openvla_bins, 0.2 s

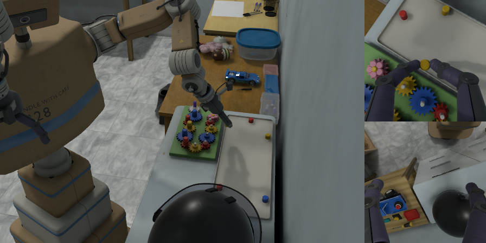R -325 71 737, 0 80 60, 56 -50 66, 126, tips 0 -74 146, 0 74 147. L 152 1 1295, 51 55 66, 37 55 -75, 13, tips 0 15 146, 0 -15 146. Base. Camera 856, 0 -80 -60

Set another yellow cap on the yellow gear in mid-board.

128 128 128 128 128 128 255 128 128 128 128 128 128 97 141 112 127 141 138 1 128 128 128 128 128 128 128 128 128
